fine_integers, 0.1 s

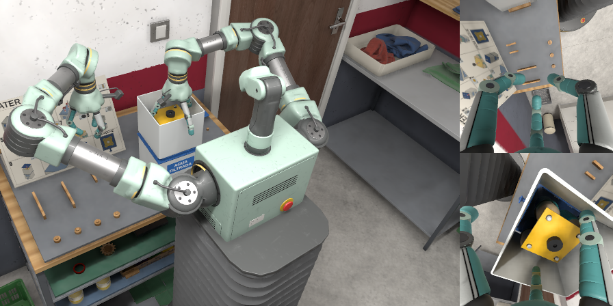R 431 -11 1112, 0 0 -100, 100 -5 0, 142, tips 0 -98 136, 73 42 148, -73 42 147. L 455 273 1154, 0 1 -100, -97 -25 0, 43, tips 0 30 146, 25 -15 146, -26 -14 146. Base. Camera -560 614 2065, 54 -49 -68, -58 -81 11
43081,-1107,111154,-22732,-21681,51,14210,0,-9802,13612,7256,4184,14754,-7290,4165,14745,45550,27270,115385,-24817,19194,56,4318,0,2972,14644,2549,-1476,14624,-2593,-1425,14645,0,0,0

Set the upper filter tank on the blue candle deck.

43148,-1108,111186,-22716,-21476,128,14210,0,-9853,13592,9860,4763,12057,-9916,4732,11982,45556,27284,115372,-24817,19194,59,4340,0,3018,14667,2514,-1505,14636,-2609,-1400,14657,3,5,5
